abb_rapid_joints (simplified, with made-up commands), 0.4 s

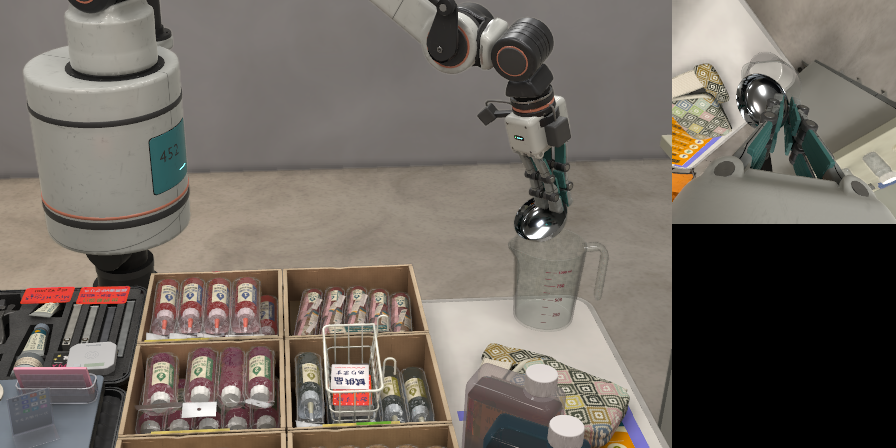R joints 9 64 119 12 78 16, 891 -86 221, 23 17 -96, 42 87 26, 9. Torso joints 166. Camera 1127 -1505 905, -35 82 -46, 92 39 -1
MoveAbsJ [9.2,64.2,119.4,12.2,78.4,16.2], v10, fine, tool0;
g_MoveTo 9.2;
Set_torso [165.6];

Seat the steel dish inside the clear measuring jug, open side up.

MoveAbsJ [8.9,65.7,118.1,14.6,78.0,18.3], v50, fine, tool0;
g_MoveTo 0.0;
